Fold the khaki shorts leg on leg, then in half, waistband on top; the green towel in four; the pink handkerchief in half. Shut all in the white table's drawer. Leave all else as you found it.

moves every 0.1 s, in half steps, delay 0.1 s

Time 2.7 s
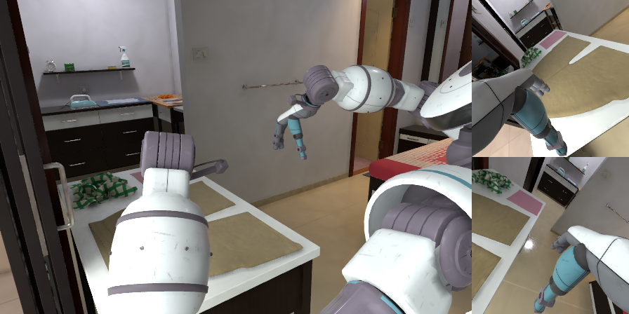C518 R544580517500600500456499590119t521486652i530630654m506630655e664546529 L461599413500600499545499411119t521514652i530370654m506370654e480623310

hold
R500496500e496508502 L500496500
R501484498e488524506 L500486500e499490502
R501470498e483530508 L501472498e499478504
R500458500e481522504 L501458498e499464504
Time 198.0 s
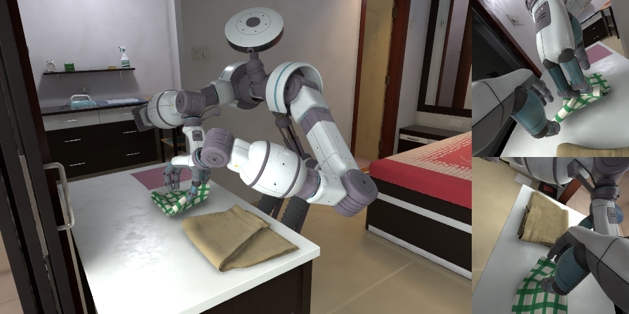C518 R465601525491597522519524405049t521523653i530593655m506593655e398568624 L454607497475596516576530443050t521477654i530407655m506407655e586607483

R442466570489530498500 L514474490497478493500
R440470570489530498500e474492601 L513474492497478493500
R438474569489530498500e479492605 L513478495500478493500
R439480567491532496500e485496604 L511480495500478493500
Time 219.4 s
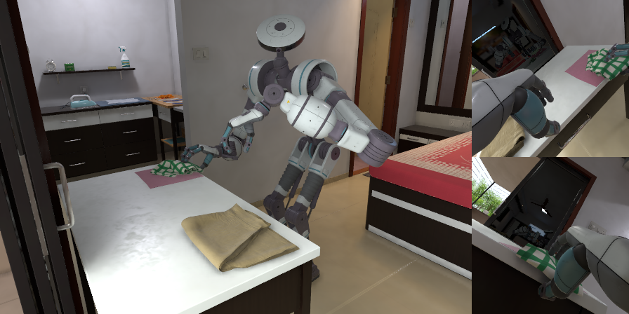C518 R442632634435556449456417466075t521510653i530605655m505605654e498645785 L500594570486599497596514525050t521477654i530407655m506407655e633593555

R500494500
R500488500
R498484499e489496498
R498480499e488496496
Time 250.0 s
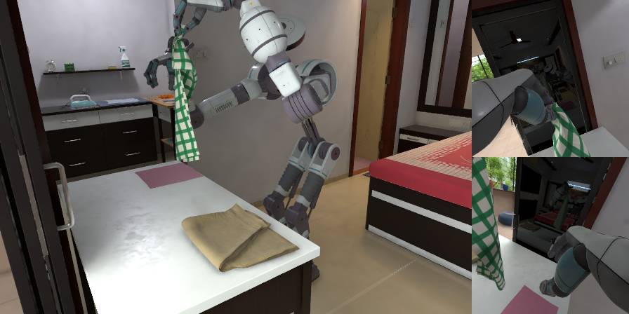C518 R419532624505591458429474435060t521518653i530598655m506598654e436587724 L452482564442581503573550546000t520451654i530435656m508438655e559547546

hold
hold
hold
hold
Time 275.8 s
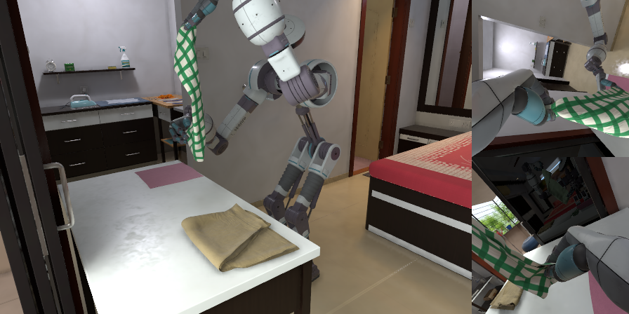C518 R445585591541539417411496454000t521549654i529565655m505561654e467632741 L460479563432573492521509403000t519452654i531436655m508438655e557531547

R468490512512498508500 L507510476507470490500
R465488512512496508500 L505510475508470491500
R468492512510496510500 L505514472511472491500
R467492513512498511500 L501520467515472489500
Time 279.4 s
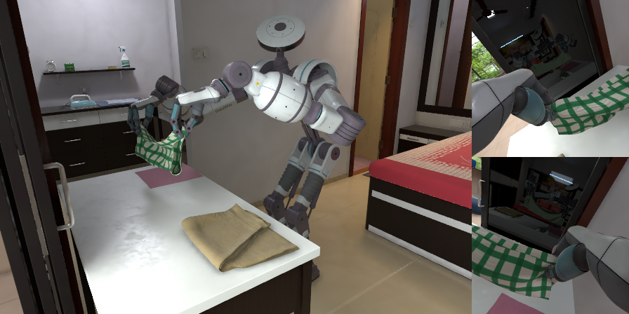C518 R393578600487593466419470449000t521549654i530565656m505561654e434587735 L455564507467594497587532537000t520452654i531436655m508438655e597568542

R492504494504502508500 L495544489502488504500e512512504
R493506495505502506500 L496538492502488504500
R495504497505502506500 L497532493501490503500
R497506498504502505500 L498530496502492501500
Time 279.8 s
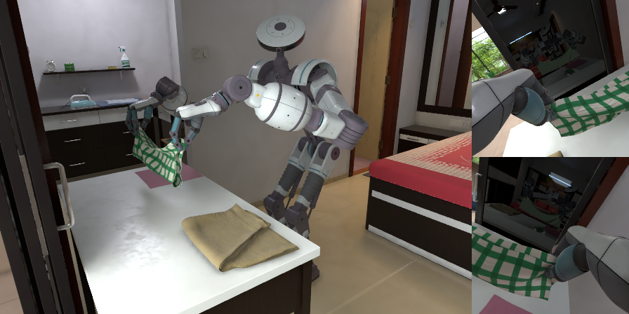C518 R391579599481593470420468449000t521549654i530565656m505561654e434586733 L455572505465593495583534545000t520452654i531436655m508439655e600572543

R495504497504502505500 L499526494502492501500
R497504498 L498518496
R497502498 L498514496499496502500
R498502499502502501500 L498510499
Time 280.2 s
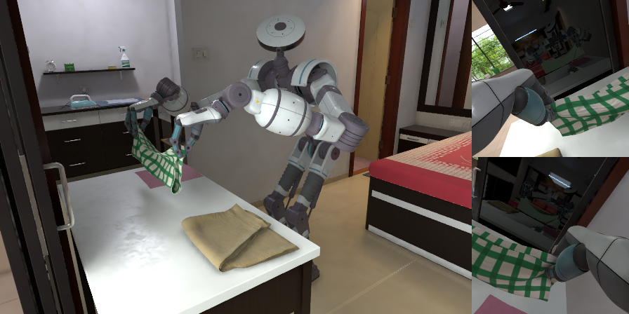C518 R391580598478594473421466449000t521549654i530565656m505561654e434585732 L454578504464593494580534549000t520452654i531436655m508439655e601574543

L500508500500498500500
hold
hold
hold
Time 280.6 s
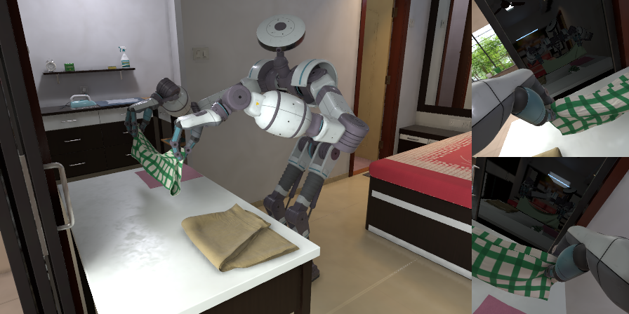C518 R390580598477594473420466450000t521549654i530565656m505561654e434585731 L454579504464593493579535550000t520452654i531436655m508439655e601575543

hold
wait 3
R500502500 L500502500
R499504502 L500504500
R499510502 L500508500500498500500
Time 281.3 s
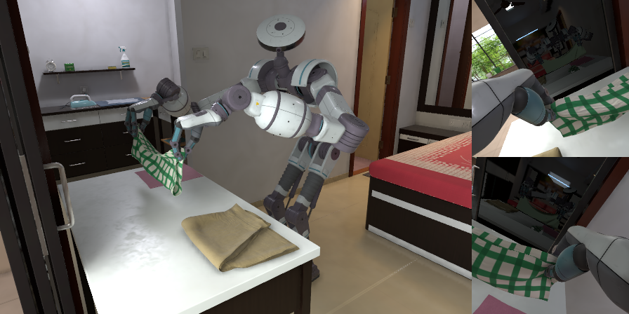C518 R390580598477594473420466450000t521549654i530565656m505561654e434585731 L454579504464593493579534550000t520452654i531436655m508439655e601575543

R499514502499500502500 L501512498
R501518503 L501518498
R499522504501500503500 L503522499499500502500
R499526504e501508513 L503526499
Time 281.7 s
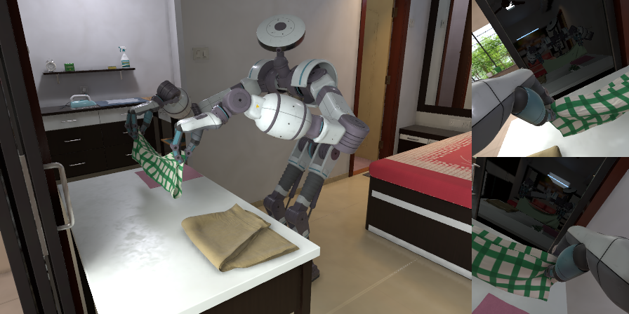C518 R390583599477593473421465450000t521549654i530565656m505561654e435587732 L454582504464593493579535551000t520452654i531436655m508439655e601576544

R501530506501500503500 L506530499497498501500
R503532507 L506534499497498501500
R505534506499500502500 L508534503
R505534506499500502500 L508534503497500501500
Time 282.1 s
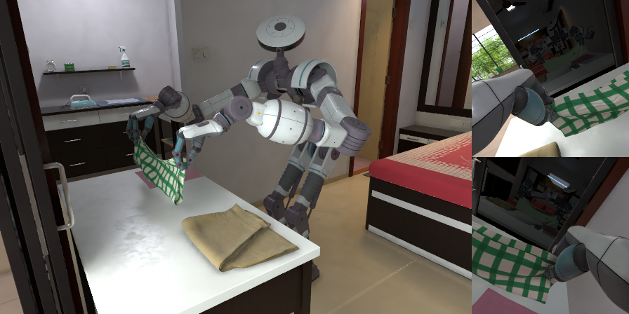C518 R390589600475593473421464450000t521549654i530565656m505561654e435590735 L455588503463593491578536551000t520452654i531436655m508439655e604578544

R505532506 L509532504
R507532507499500504500 L508534506497498501500
R510532507499500504500 L510532507496498502500
R515530510498500506500 L515532510495498504500
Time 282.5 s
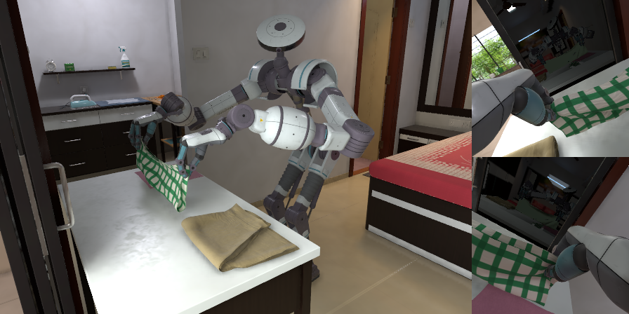C518 R392596601473592472422462450000t521549654i530565656m505561654e437594738 L457595504463592489578537550000t520452654i531436655m508439655e607581545

R521526515498502506500e507518525 L523528513494498505500e539504503
R530526520499502509500 L531530519494498505500
R534522521499502509500 L536526522494500505500
R537526523497500508500 L537530523494500505500
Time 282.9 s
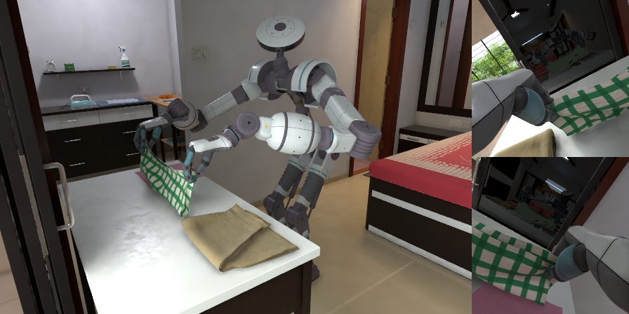C518 R396601604468590471424458451000t521549654i530565656m505561654e439598742 L462601507460590485576542549000t520452654i531436655m508439655e614582546

R537526523497500508500 L537528523494498505500
R537530523497500508500 L537532523494498505500
R539528522498502511500e516524530 L536530522493498507500
R537528523495502511500e517522531 L536534522493498510500
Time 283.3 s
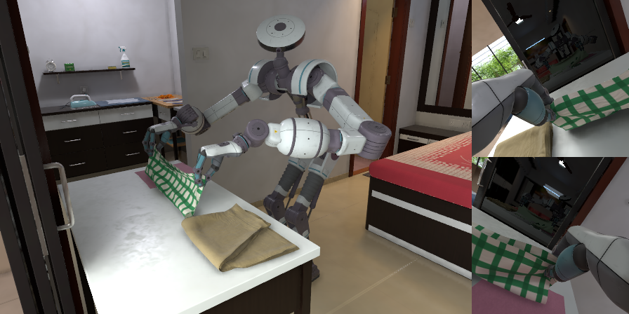C518 R403606609463588469426452452000t521549654i530565656m505561654e442604749 L469607512456588480574548548000t520452654i531436655m508439655e625583549

R537530523495502511500 L537534523493498510500
R537530523496500509500 L537534523492500509500
R537530523496500509500 L537532523492500509500
R536530522495500511500 L537534523492498509500
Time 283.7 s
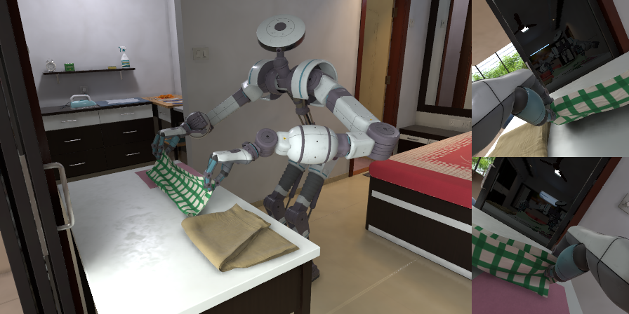C518 R411612614456584467430445455000t521549654i530564655m505561654e446609755 L476613517451583475570555545000t520452654i531436655m508439655e635586553

R537532521495502511500 L537534523493498507500
R537530521495502511500e522524528 L534534521493498507500
R536528522496502509500 L532530520492498509500
R534528521496502509500 L533532523493498507500
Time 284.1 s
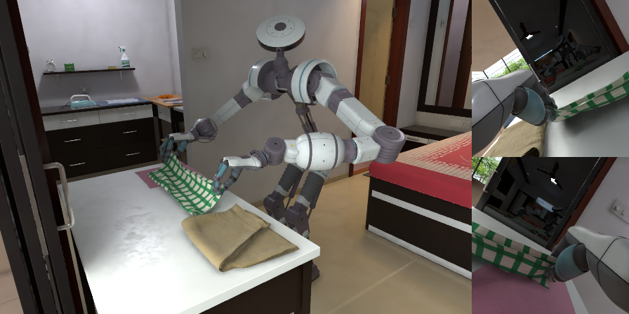C518 R418618618450579464434438458000t521549654i530564655m505560654e451615761 L483619521447579470566561543000t519452654i531436655m508439655e644591558

R532526520496502509500 L533530523493498507500e536540539
R532526520498502511500 L531528519493498507500e532540542
R529522518499502509500 L527528516494498508500e528544544
R524520514498502506500 L524522514495498507500e523542540
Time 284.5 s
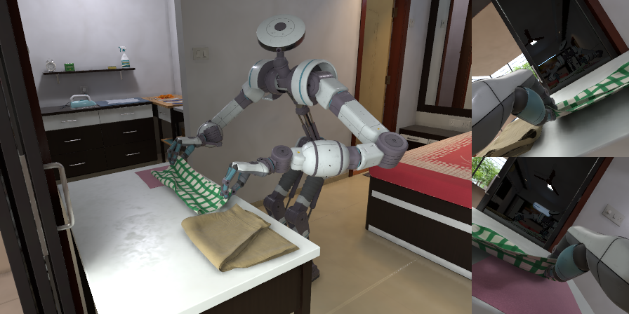C518 R424623622444574463438433460000t521549654i530564655m505560654e456620766 L490625526443574465563567540000t520452654i531436655m508439655e651600566

R521518512498500506500 L521520512495498504500
R518514510498500506500 L516514511496498502500
R513510509 L513510509496498502500
R508508506499502502500 L508508506
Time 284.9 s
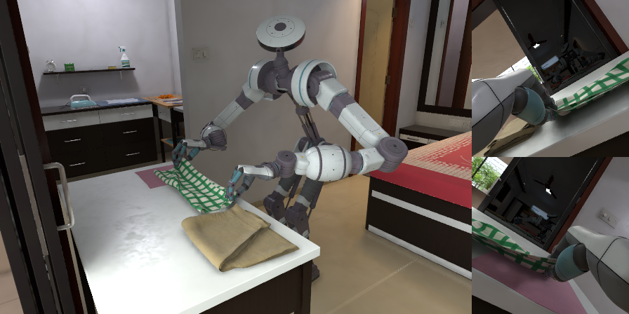C518 R428626625441571462440430461000t521549654i530564655m505560654e459623769 L494628528441572463560570539000t519452654i531436655m508439655e655607574

R505504503 L504506501499500502500
L502504501
hold
hold
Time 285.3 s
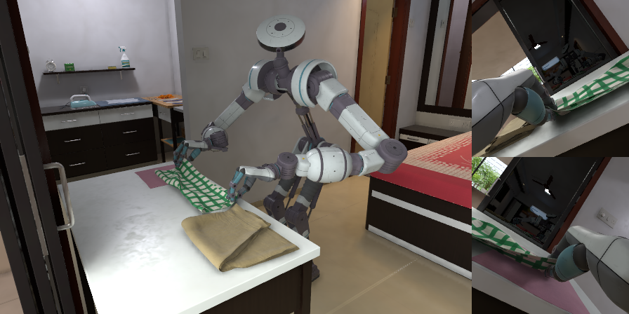C518 R429626625441571462440429462000t521549654i530564655m505560654e460624770 L494629529441571462559571539000t519452654i531436655m508439655e656609576

hold
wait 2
R497498498t504536484i499476489m502492495 L497498498t506465485i497523490m499510494
R495494497t503524491i499484493m501496497 L495494497t504477492i498514494m499505497
R493492495t501506497i500498498m501504500 L493492495t502494498i499498500m499496499
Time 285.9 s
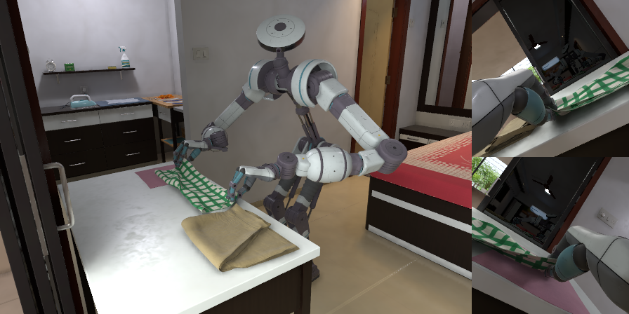C518 R429626625441571462440429462000t521549654i530564655m505561654e460624770 L494629529441571462559571539000t519452654i531436655m507439655e656609576

R495492497t500502499i501499499m500503501 L495494497t502496499i499500499m500497500
R495494497t500499499i500502499m500506501 L495494497t502500499i499496499m499494500
R495492497i500500499 L495492497t502499499i499500498m499497500
R492492497t500497499i499503498m500508500e492490497 L493490495t502502499i499497498m499494500
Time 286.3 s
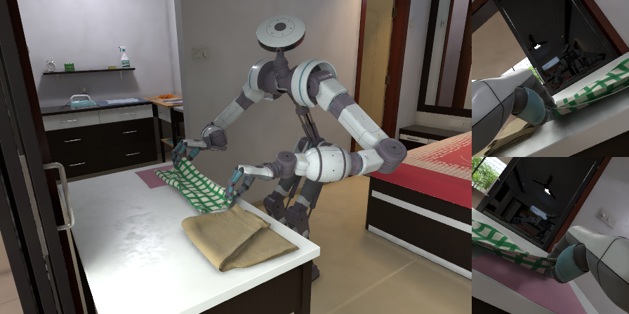C518 R428625624441571462440429462000t521549654i530567655m506565654e460624769 L493628528441571462559570539000t520451654i530433655m506434655e655609575

R492492497t501498499i500501498m500503500 L493492495i499498499m500497500
R494494498t501495500i500505499m500504500 L495492497t502506500i499495499m500496500
R497496498t500493500i500507500m500505500 L497494498t500508500i500493500m501494500
R503496499t500491500i500510501m500508500 L502494501t500510501i500491501m500491500
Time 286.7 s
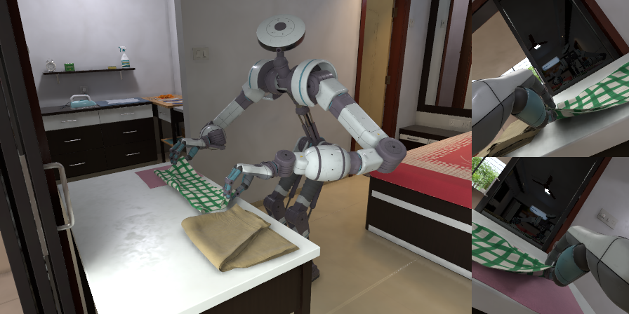C518 R426623624441571462440429462003t522546653i530569653m506571654e458622768 L492626527441571462560570539004t522454653i529430654m505429654e654607574

R511498505t500490500i500510501m500510500 L510498507t499510500i501490501m500490500
R520498514t500489500i500511501m500511500 L521500512t499511500i501490501m500489500
R527498521t500490500i500510500m500510500 L529498515t500510500i500491500m500490500
R535498524i500507500e506502519 L535498519t500507500
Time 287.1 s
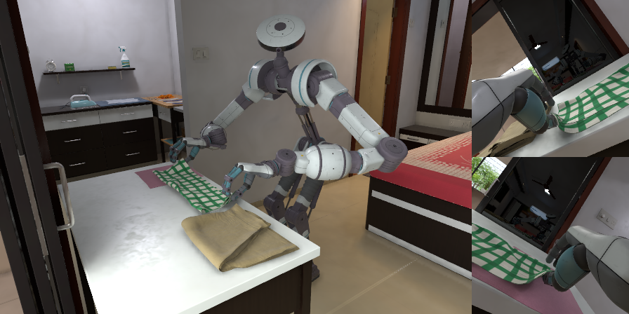C518 R428623625441571462440429462026t521535653i530582654m506582654e459622769 L494625528441571462559570539027t521465653i530418654m506418654e656607574

R539498524i500503500e508502520 L540498523m500497500
R540498527e510504521 L543500525e543490522
R540500527e512506521 L542500524e543490522
R540500527 L540500523e540490523
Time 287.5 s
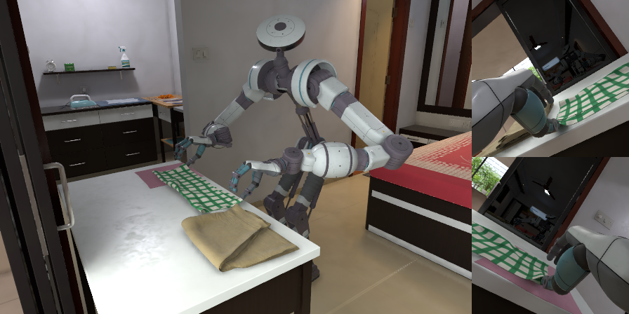C518 R435622630441571462440429462039t521529653i530588654m506588654e461623773 L501625533440571462559571539040t521472653i529412654m506412654e663605579

R535498524 L537500521e536492525
R526500518 L529500515e528494519
R516500511 L519500508e518496512
R508500506 L509500504e508498506
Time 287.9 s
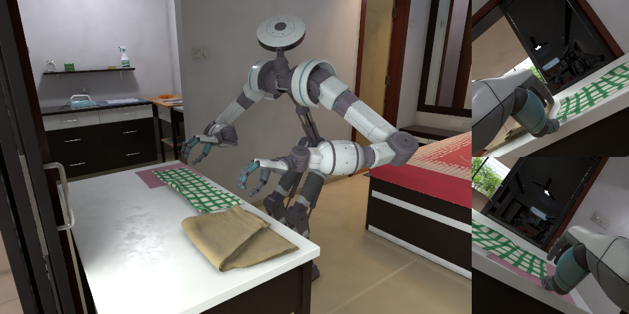C518 R442622635441571462440429462039t521528653i530588654m506588654e463624777 L509625537440571462559571539040t521472653i529412654m506412654e671604583

R502500501 Le503500502
hold
hold
hold
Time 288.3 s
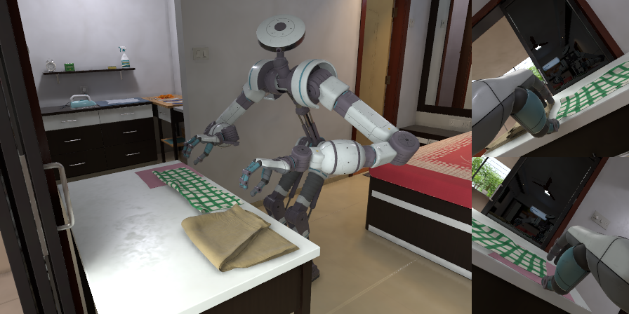C518 R443622636441571462440429462039t521528653i530588654m506588654e463624777 L510625537441571462559571539040t521472653i529412654m506412654e672604584

R500496500t500498500i500501500m500501500 L501502503
R499494502500498500500i500502500m500502500 L504502505499500502500t500501500i500499500m500499500
R497488505501496498500t500496500i500503500m500504500 L508504510498500503500
R495484507502494497500t500498500m500502500 L511504515498500503500t500502500i500498500m500498500
R495476507503494495500t500495500i500505500m500505500 L515506525497500505500m500499500
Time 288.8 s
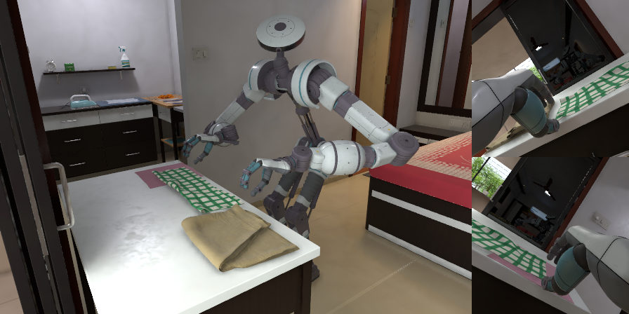C518 R443621636441571461441430461043t521527653i530590654m506590654e463623778 L511625538440570462559571538041t521473653i529412654m506411654e672605587

R493472507505492493500t500498500i500502500m500502500 L517510529497500505500t500502500i500498500m500498500
R493468507507492493500t500495501i500505500m500505500 L518518534495500507500
R493464507507490493500t500498501i500501500m500501500 L516516533495500507500t500502500i500498500m500498500
R493466503507490490500t500495500i500504500m500504500e470460508 L515522535495500507500t500502500i500498500e509546572
